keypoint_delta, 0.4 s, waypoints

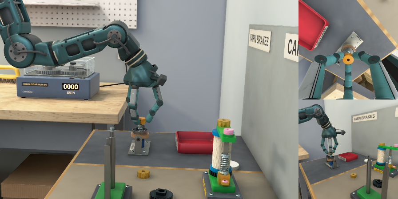R -18 272 1076, 0 100 0, -99 0 -13, 27, tips 0 -22 153, 19 11 153, -19 11 153. Camera 365, 1 20 98, 100 -3 0

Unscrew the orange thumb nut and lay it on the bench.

R500499500470500517531500480t500514494i486491492m514491493
